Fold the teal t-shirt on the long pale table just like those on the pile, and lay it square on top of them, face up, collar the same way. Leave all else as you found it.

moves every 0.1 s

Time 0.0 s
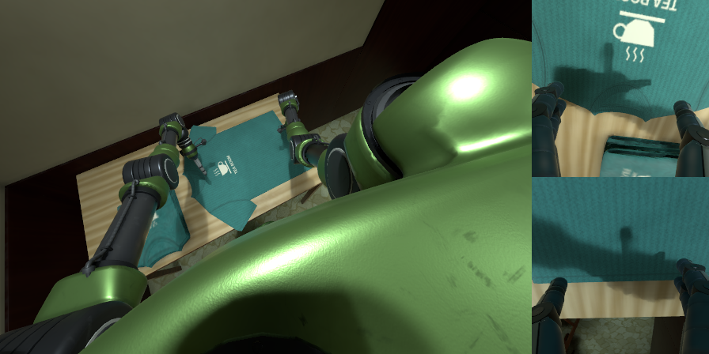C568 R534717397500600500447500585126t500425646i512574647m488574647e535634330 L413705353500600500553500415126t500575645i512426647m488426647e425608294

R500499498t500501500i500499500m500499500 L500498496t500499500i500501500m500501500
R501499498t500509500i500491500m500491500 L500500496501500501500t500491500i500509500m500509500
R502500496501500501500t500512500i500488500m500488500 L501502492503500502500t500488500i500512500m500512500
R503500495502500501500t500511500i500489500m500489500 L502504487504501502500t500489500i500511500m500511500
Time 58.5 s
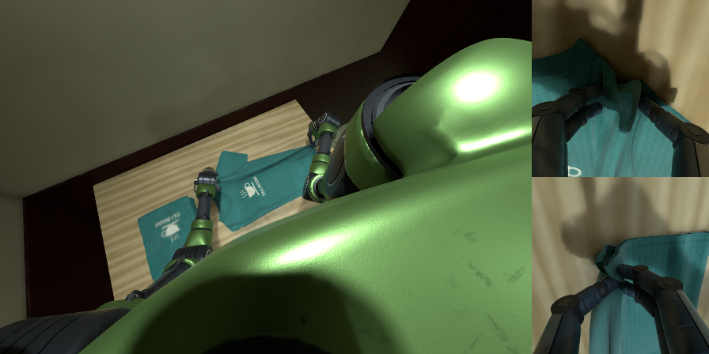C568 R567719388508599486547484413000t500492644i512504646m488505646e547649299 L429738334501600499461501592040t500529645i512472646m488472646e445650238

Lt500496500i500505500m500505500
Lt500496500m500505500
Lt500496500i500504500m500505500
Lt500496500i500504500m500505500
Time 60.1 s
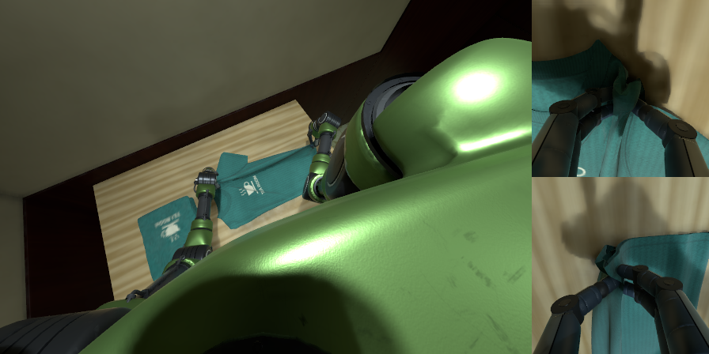C568 R567719388508599486547484413000t500491644i512504646m488505646e547649299 L429737334501600500461500592010t500516646i512489646m488489647e445650238

L500503497t500495500i500504501m500506500
Lt500494499i500504500m500506499
Lt500500499i500505500m500507499
Li500506499m500507499
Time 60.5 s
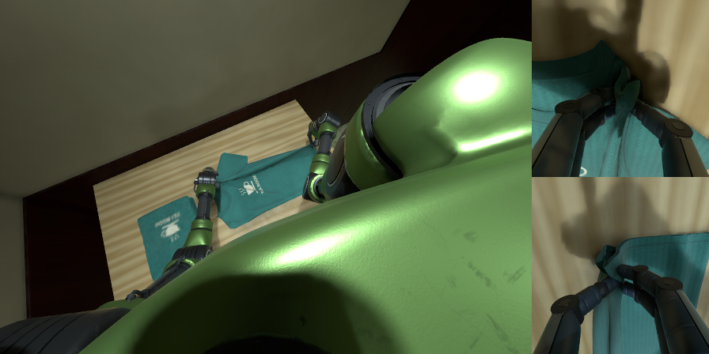C568 R567719388508599486547484413000t500491644i512504646m488505646e547649299 L429737334501600500461500592004t500513646i512492647m488493647e445650238

Lt500501500i500506500m500502500
L499502497i500505500m500500499
Lt500495498i500503498m500505498
Lt500484493i500512494m500514494
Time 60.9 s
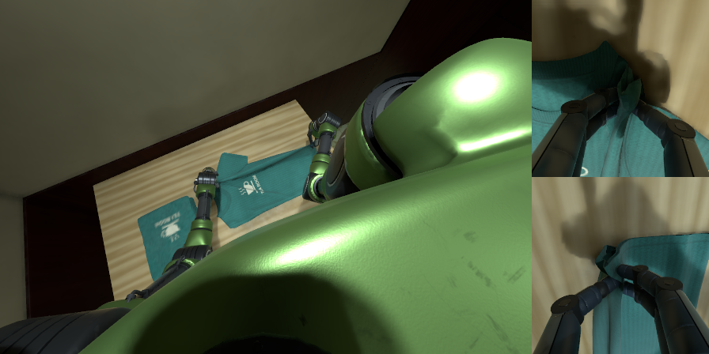C568 R567719388508599486547484413000t500491644i512504646m488505646e547649299 L429737334501600500461501592003t500515646i512496647m488494647e444650238

L500503498t500474486i500519489m500522489
Lt500472484i500521488m500524487
hold
Li500521488
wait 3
L500503497
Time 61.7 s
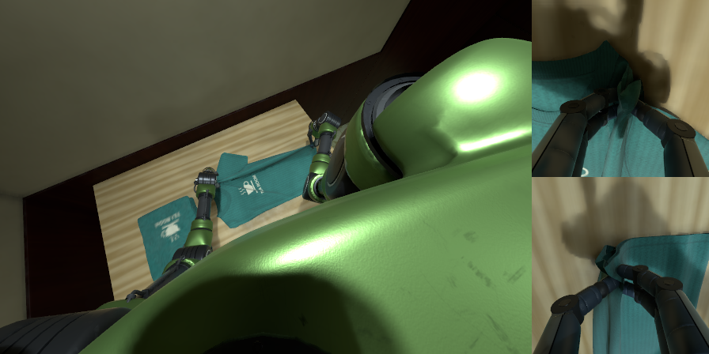C568 R567719388508599486547484413000t500491644i512504646m488505646e547649299 L429738334501600500461501592000t500514645i512497646m488496646e445650238

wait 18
L500500496
L501498495499499500500
L501496495
R500498498 L501494495499499500500
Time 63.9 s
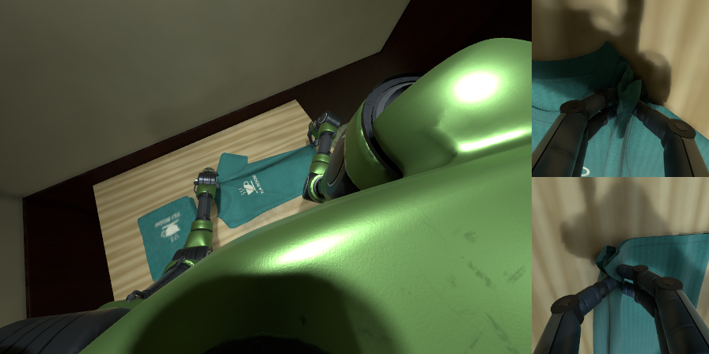C568 R567719388508599486547483413000t500491644i512504646m488505646e547649298 L429737333501600499461501592000t500514645i512497646m488496646e445650237

L502492494
L502492493498499500500
R501498498 L503491493
R501498497 L503490492498499499500
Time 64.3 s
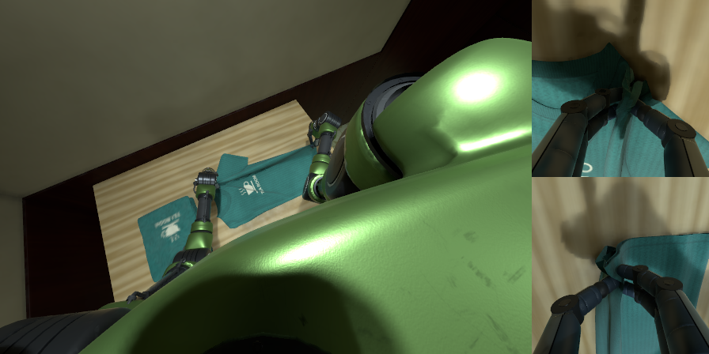C568 R568718388508599486547483413000t500491644i512504646m488505646e548649298 L430735331501600497460503591000t500514645i512498646m488496646e446650235

L505488491
R502497496499500500500 L506487491499499499500
R503496496 L507486489498499499500
R503496495 L508485488498499498500
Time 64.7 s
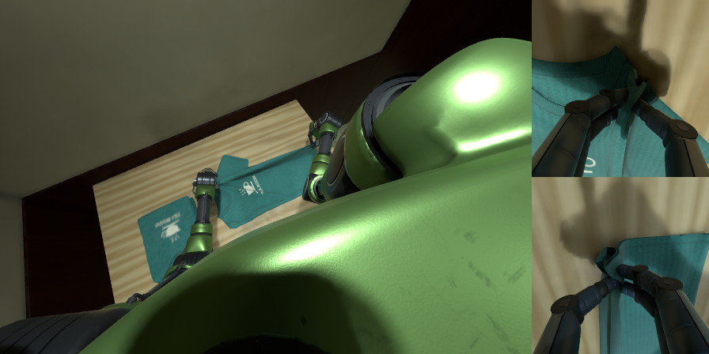C569 R568718387508598485547482413000t500491644i512504646m488505646e548649297 L431733328501600495459505591000t500517646i512504643m488501645e447651232

R504496494 L509484487498499498500t500469483i500513491
R504496494 L509483486497499498500m500516490
R504496493499500499500 L509481485497499498500
R504495492 L510481484497499498500t500466482i500511493m500514491
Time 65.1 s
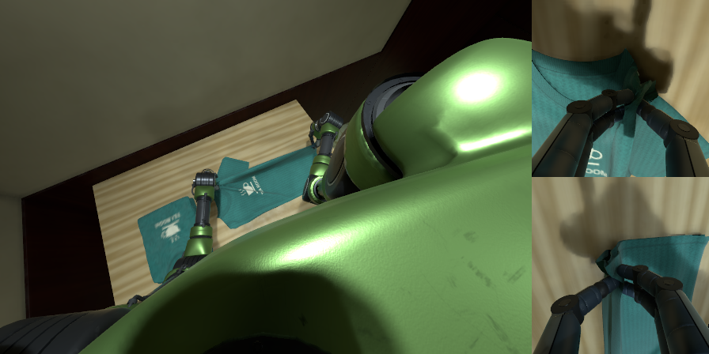C569 R569717385509598484547482413000t500491644i512504646m488505646e549649295 L432729325504600492458508590000t500521647i512507642m488505643e447651229

R505495491 L511480484497498498500
R505494491 L511478484497498499500i500509494
R505495491499500500500 L511477484497498499500t500462480
R505494492 L510479482497499499500
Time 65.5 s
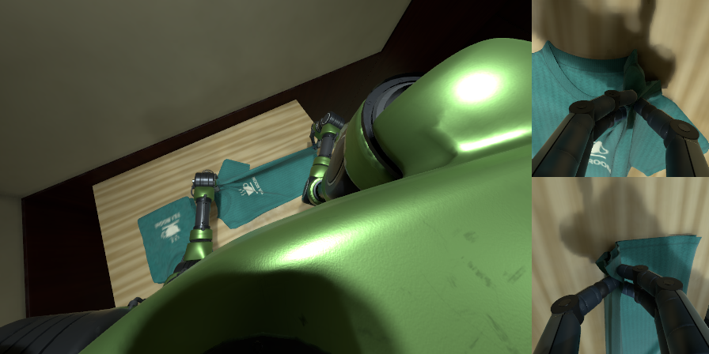C569 R570716383509598483547481414000t500491644i512504646m488505646e548650294 L435725321505599489457512589000t500520647i512509641m488507643e447651225

R505494492 L509480484497499499500
R505494492499500499500 L509479484497499499500
R505494491 L509478483498499499500
R505493490499500499500 L510476482498499499500
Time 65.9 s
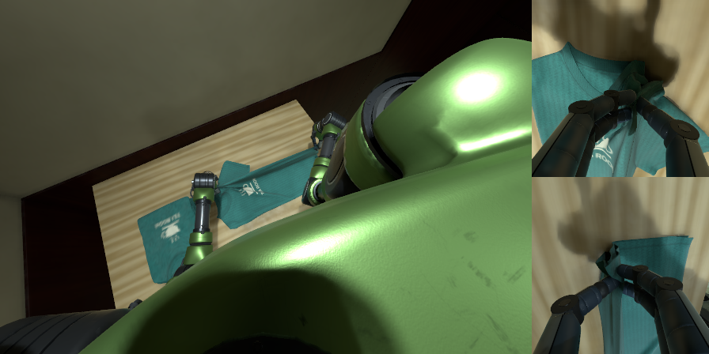C569 R572714380510598482546479414000t500491644i512504646m488505646e548650292 L437722316507599485456516588000t500523648i512509641m488510641e448652222

R506492490 L510475482498499499500i500508494
R506491490499500500500 L510476482
R506492490499500499500 L509480483498499500500i500506496
R505491491 L509479483497499499500
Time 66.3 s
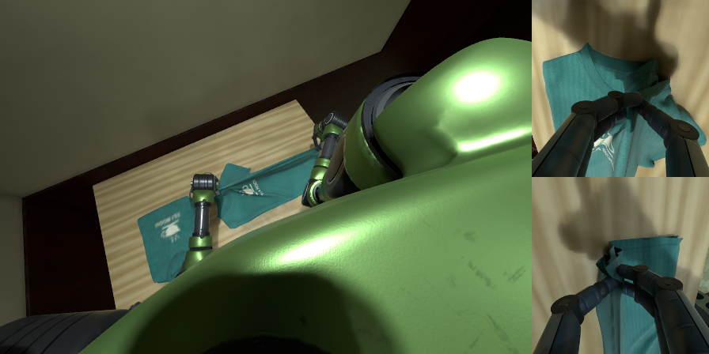C569 R573712378511597480546478414000t500491644i512504646m488505646e547650292 L439717313508598484456518588000t500522648i512515637m488507643e448652220

R506491490499500499500 L510476483497499499500i500501500
R507489489499500499500 L511475481498499499500
R508489488 L512474480498499499500t500460479
R508489488499501499500 L511473480i500501500
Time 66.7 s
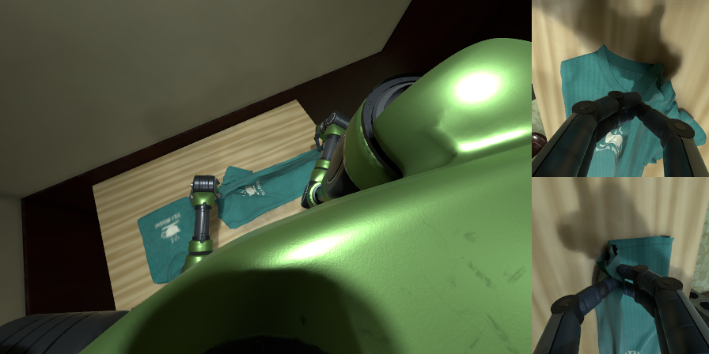C569 R575709375512597479546476415000t500492644i512504646m488505646e547651289 L442712307510598480455522587000t500510644i512512638m488510640e448652215

R505491488498501500500 L509480483499499499500t500474485i500505498m500509494
R502491492498500499500 L506487487498500499500t500476486
R501492495 L503490492497500498500
L501493495498500499500i500504498m500507495
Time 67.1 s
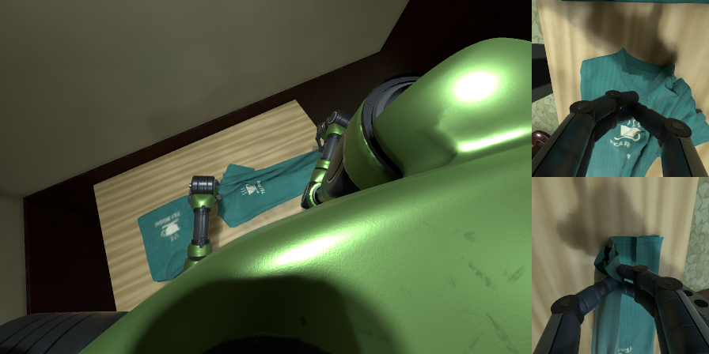C568 R575706374512597478546474415000t500492644i512504646m488505646e546651291 L443705304511597479455524586000t500509644i512512638m488509640e447652215

R501497498499500500500
L501498497
R501498497 Lt500480489i500502500m500506497
Lt500486493i500498502m500501500
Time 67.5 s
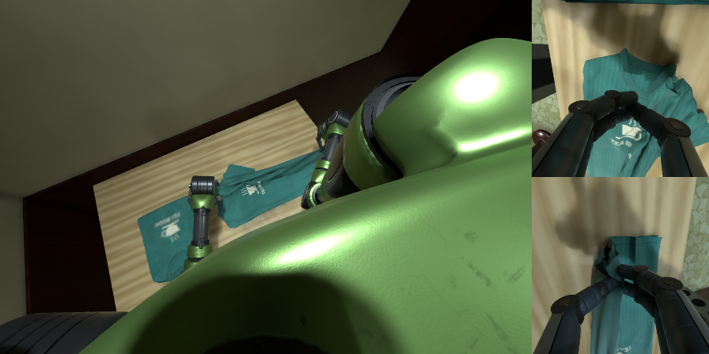C568 R576705373512596477546474415000t500492644i512504646m488505646e546651290 L444705303511597478455524586000t500508643i512511638m488508640e447652214

Lt500492496i500493504m500496502
Lt500499499i500489506m500492504
Lt500502501i500487507m500490505
Lt500503501i500487507
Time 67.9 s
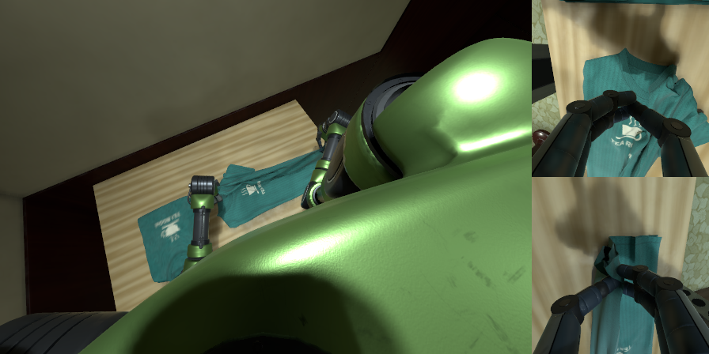C568 R575705373512596477546474415000t500492644i512504646m488505646e546651290 L444705303511597478455525586000t500510645i512509639m488505642e447652214

Lt500502500m500491504
hold
Lt500502500i500487506
R499500500 L500500500t500503500
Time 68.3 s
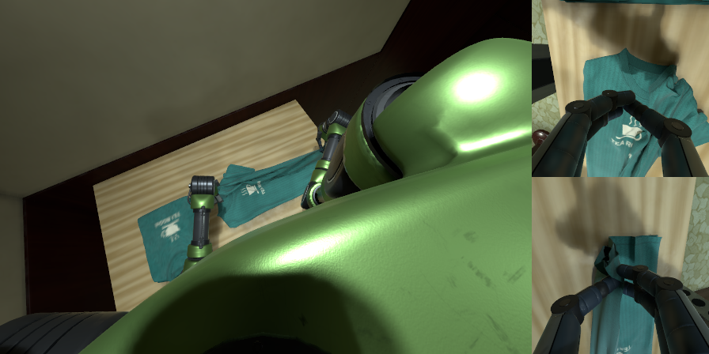C568 R575705373512596477546474415000t500492644i512504646m488505646e546651290 L444705303511597478455524586000t500510645i512507640m488497645e447652214

R498501503 L499501504501500500500t500505501i500483507m500496501
R496503505 L498503508502500500500t500507501i500483504m500490501
R495504507 L498504510t500507501i500485502m500488501
R495506508 L498505511502500501500t500504500
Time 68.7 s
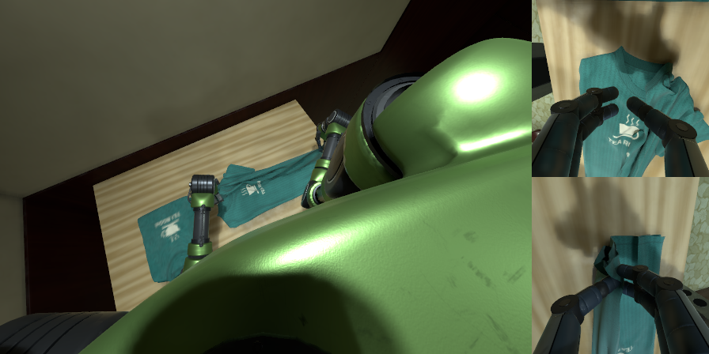C568 R574707375512596477546473415000t500492644i512504646m488505646e546651291 L443706306511597479455523586012t500517646i512487646m488489646e447652216

R495506509 L498505512503500501500i500495500
R495506509 L498505512503500501500i500499500
R495506508 L498506512503500501500t500499500
R495507508501500500500 L497506512i500501500
